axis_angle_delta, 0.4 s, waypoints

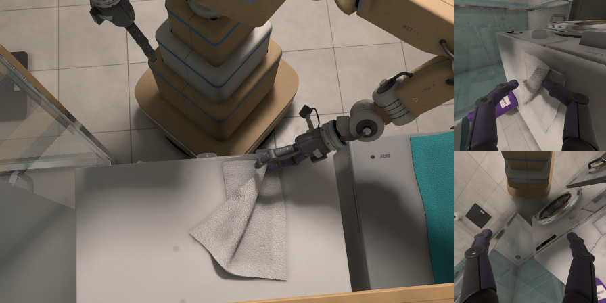R 283 26 1068, 0 0 -100, 0 100 0, 126, tips 0 -74 146, 0 74 147. L 270 396 903, 72 -43 -54, -40 37 -84, 41, tips 0 29 146, 0 -28 146. Camera 495 472 1935, -18 -15 -97, -65 76 0

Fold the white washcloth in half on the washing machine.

right position: 0.0 0.0 0.0; rotation: 0.85 -0.51 0.13 0.1
left position: -1.3 1.7 1.7; rotation: 0.80 0.58 -0.17 15.3; gripper: 4.0; thumb: 0.0 0.0 0.0; index: 0.0 0.0 0.0
